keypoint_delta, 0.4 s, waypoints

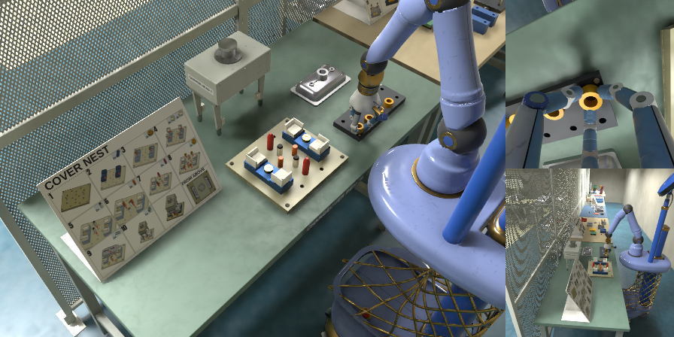R 339 1107 1114, 1 100 0, -100 1 8, 22, tips 0 -18 145, 17 10 145, -17 10 146. Base. Camera 1146, 0 76 65, 100 0 0

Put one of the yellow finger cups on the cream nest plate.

R500482500485500501515499499t500518490i476487485m524486483
